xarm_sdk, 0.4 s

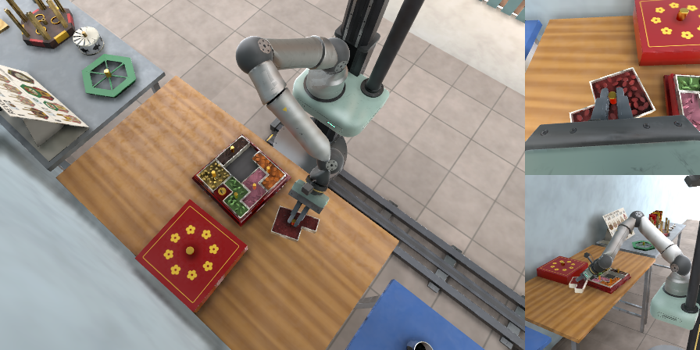R 560 252 122, 75 7 -66, 9 -100 0, 12. Base. Camera 835 353 1141, -30 -25 -92, -65 76 0
arm.set_servo_cartesian([560.3, 251.9, 122.2, 179.8, -49.0, 5.5])
arm.set_gripper_position(92)
base.move(0.0, 0.0, 0.0)

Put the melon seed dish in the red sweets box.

arm.set_servo_cartesian([542.2, 174.7, 130.5, 179.9, -49.1, 23.0])
arm.set_gripper_position(0)
base.move(0.0, 0.1, 0.0)
